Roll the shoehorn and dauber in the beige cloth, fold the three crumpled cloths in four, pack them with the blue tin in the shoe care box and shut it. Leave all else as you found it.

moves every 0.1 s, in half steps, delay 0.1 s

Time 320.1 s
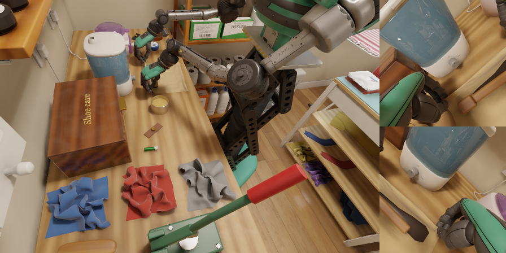C551 R455643477499600499409499460000t516546622i521557626m504555625r487550622l473553609e557587512 L471643425499600500599501513000t515454621i521442626m504446624r487449622l472447609e550580361

R518494504 L518494504e503500490
R521496508 L520496504
R523498508 L520498504
R523500508 L523500506
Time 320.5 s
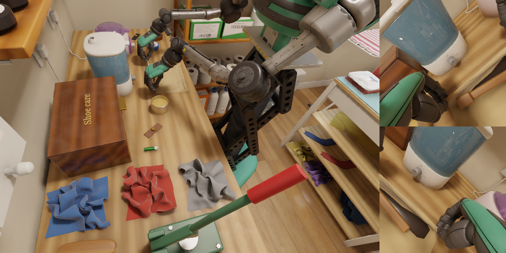C551 R458642478499600499409499460000t516546622i521557626m504555625r487550622l473553609e561587514 L475642426499600500599501513000t515454621i521442626m504446624r487449622l472447609e551580360

R521500506 L523500506
R515498505 L516500502
hold
hold
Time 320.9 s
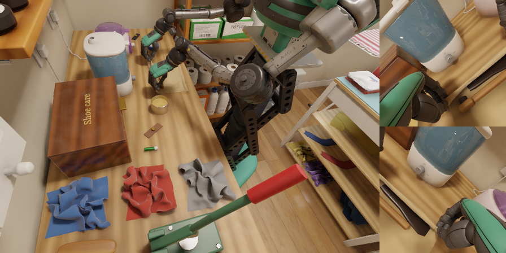C551 R462642479499600499409499460000t516546622i521557626m504555625r487550622l473553609e564587515 L479642427499600500599501513000t515454621i521442626m504446624r487449622l472447609e552581359

hold
hold
R506500503 L508498501
R517500506 L516498502
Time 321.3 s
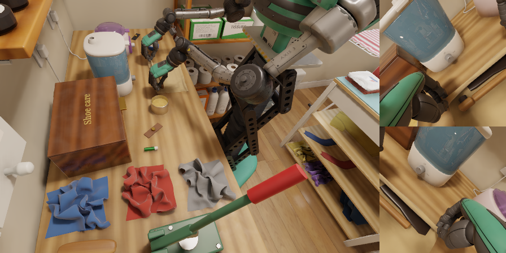C551 R462642479499600499409499460000t516546622i521557626m504555625r487550622l473553609e564587515 L479642427499600500599501513000t515454621i521442626m504446624r487449622l472447609e552581359

R521502508 L522500502
R523502510 L520500502
R521502508 L520500504
R519502508 L520502504
